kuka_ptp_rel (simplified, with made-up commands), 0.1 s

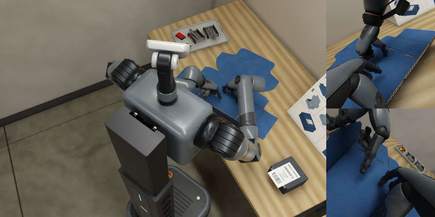R joints 24 15 -33 86 50 -69 -42, 538 -10 817, 0 0 -100, 22 97 0, 46, tips 17 4 123, 27 89 123, 6 44 75, -13 40 67. L joints 15 47 -57 123 21 -61 54, 421 53 853, -19 -14 -97, -93 35 13, 75, tips 19 17 120, 29 -105 124, 6 -44 75, -13 -40 66. Torso joints 726. Base. Camera -396 -409 2219, 39 38 -84, 65 -76 -5

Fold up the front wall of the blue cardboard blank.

R: GRIP(31.1)
L: PTP_REL {A1 1.22, A2 0.17, A3 0.52, A4 -0.73, A5 4.69, A6 -0.59, A7 -1.48}
L: GRIP(72.7)
